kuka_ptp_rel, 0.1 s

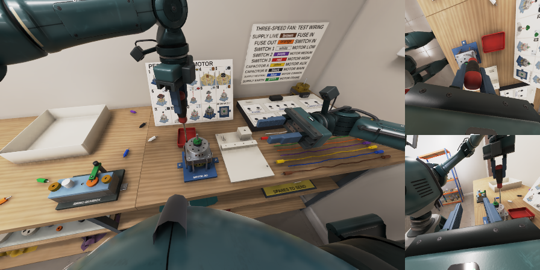R joints 90 92 -106 119 -1 63 -105, 326 -215 240, 0 100 0, 100 0 0, 48. L joints 112 11 -93 81 112 -94 -49, 454 -8 254, -1 -1 -100, 87 -49 0, 29. Torso joints 381. Base. Head -10 45. Camera 109 -13 472, 70 -12 -71, -17 -99 0

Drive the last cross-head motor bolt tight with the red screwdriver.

R: PTP_REL {A1 0.02, A2 0.03, A3 0.03, A4 0.00, A5 0.00, A6 0.02, A7 0.05}
L: PTP_REL {A1 -0.24, A2 -0.11, A3 0.36, A4 -0.17, A5 -0.34, A6 -0.30, A7 -12.27}
L: GRIP(0.1)
